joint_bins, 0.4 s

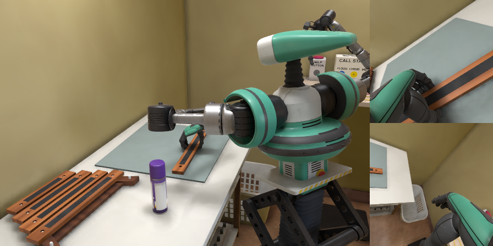R joints 125 89 -64 117 -83 104 -151, 367 -371 380, 0 0 -100, 100 0 0, 96, tips 15 -12 123, 21 106 124, 4 106 125, -13 107 122, -28 104 102. L joints 94 45 -101 119 45 -94 122, 495 154 26, 8 -7 -99, -73 -69 -1, 50, tips 15 -14 125, 21 -79 126, 4 -79 126, -13 -80 122, -28 -83 110. Torso joints 218. Base. Camera -752 877 698, 82 -45 -36, -49 -87 -3

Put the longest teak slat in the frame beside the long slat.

128 128 128 128 128 128 128 255 128 128 128 128 128 128 128 128 128 128 128 128 128 128 128 128 127 128 127 128 128 128 82 128 128 128 128 130 128 128 129 129 128 134 128 128 134 128 128 128 128 128
